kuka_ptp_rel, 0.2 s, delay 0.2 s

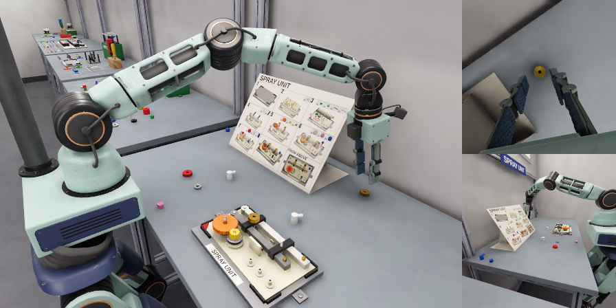R joints 2 66 -51 57 52 64 -29, 685 -280 82, 20 -7 -98, -29 -96 1, 43. Torso joints 381. Base. Camera -28 -667 525, 48 74 -47, 83 -55 -1

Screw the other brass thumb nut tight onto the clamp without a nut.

PTP_REL {A1 0.14, A2 0.30, A3 0.00, A4 -0.61, A5 -0.01, A6 0.20, A7 0.32}
